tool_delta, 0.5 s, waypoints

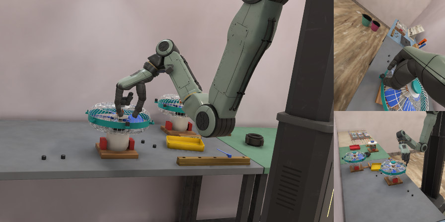R -107 271 1247, 0 100 0, -97 0 -24, 16, tips 19 32 148, 21 81 150, 8 52 89, -14 48 80. Base. Camera 466, 2 20 98, 99 -12 0

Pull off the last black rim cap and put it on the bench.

R506497530500500500494t500504500i500495500m500500499r500500500 B500500500
